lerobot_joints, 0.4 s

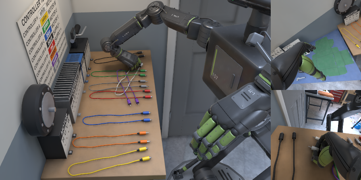R joints 97 68 -128 74 -74 104 42, 293 -544 856, -23 -35 -91, -84 54 0, 2, tips 18 34 106, 19 58 108, 6 44 68, -10 40 60, -21 40 54. L joints 23 119 18 118 116 -79 34, 329 333 1233, 0 0 -100, -100 0 0, 96, tips 15 12 123, 21 -106 124, 4 -106 125, -13 -107 122, -28 -104 102. Torso joints 404. Base. Camera 579 612 1634, -19 -76 -63, -96 26 -2
{"right_j1.pos": 97.4, "right_j2.pos": 68.1, "right_j3.pos": -128.4, "right_j4.pos": 74.0, "right_j5.pos": -73.7, "right_j6.pos": 104.1, "right_j7.pos": 42.4, "right_grip.pos": 2, "right_thumb_x.pos": 17.9, "right_thumb_y.pos": 33.9, "right_thumb_z.pos": 105.9, "right_index_x.pos": 18.7, "right_index_y.pos": 57.7, "right_index_z.pos": 107.7, "right_middle_x.pos": 6.3, "right_middle_y.pos": 43.6, "right_middle_z.pos": 67.9, "right_ring_x.pos": -9.6, "right_ring_y.pos": 40.0, "right_ring_z.pos": 60.2, "right_little_x.pos": -20.6, "right_little_y.pos": 39.8, "right_little_z.pos": 54.3, "left_j1.pos": 23.3, "left_j2.pos": 118.9, "left_j3.pos": 17.8, "left_j4.pos": 118.2, "left_j5.pos": 116.1, "left_j6.pos": -78.9, "left_j7.pos": 33.7, "left_grip.pos": 100, "left_thumb_x.pos": 15.0, "left_thumb_y.pos": 12.0, "left_thumb_z.pos": 123.1, "left_index_x.pos": 21.1, "left_index_y.pos": -105.7, "left_index_z.pos": 124.2, "left_middle_x.pos": 4.0, "left_middle_y.pos": -106.2, "left_middle_z.pos": 125.3, "left_ring_x.pos": -12.6, "left_ring_y.pos": -106.9, "left_ring_z.pos": 121.6, "left_little_x.pos": -28.2, "left_little_y.pos": -104.4, "left_little_z.pos": 102.2, "t1.pos": 403.6, "forward.pos": 0.0, "left.pos": 0.0, "turn_left.pos": 0.0}

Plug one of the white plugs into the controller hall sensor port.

{"right_j1.pos": 97.5, "right_j2.pos": 68.2, "right_j3.pos": -128.4, "right_j4.pos": 74.2, "right_j5.pos": -73.7, "right_j6.pos": 104.0, "right_j7.pos": 42.6, "right_grip.pos": 0, "right_thumb_x.pos": 17.9, "right_thumb_y.pos": 37.9, "right_thumb_z.pos": 103.9, "right_index_x.pos": 19.7, "right_index_y.pos": 52.7, "right_index_z.pos": 104.9, "right_middle_x.pos": 6.3, "right_middle_y.pos": 43.6, "right_middle_z.pos": 63.9, "right_ring_x.pos": -9.6, "right_ring_y.pos": 41.0, "right_ring_z.pos": 57.2, "right_little_x.pos": -20.6, "right_little_y.pos": 39.8, "right_little_z.pos": 52.3, "left_j1.pos": 23.2, "left_j2.pos": 119.0, "left_j3.pos": 17.8, "left_j4.pos": 118.2, "left_j5.pos": 116.1, "left_j6.pos": -78.9, "left_j7.pos": 33.7, "left_grip.pos": 100, "left_thumb_x.pos": 15.0, "left_thumb_y.pos": 11.9, "left_thumb_z.pos": 123.1, "left_index_x.pos": 21.1, "left_index_y.pos": -105.6, "left_index_z.pos": 124.2, "left_middle_x.pos": 4.0, "left_middle_y.pos": -106.2, "left_middle_z.pos": 125.3, "left_ring_x.pos": -12.6, "left_ring_y.pos": -106.9, "left_ring_z.pos": 121.5, "left_little_x.pos": -28.2, "left_little_y.pos": -104.3, "left_little_z.pos": 102.2, "t1.pos": 403.6, "forward.pos": 0.0, "left.pos": -0.1, "turn_left.pos": 0.0}
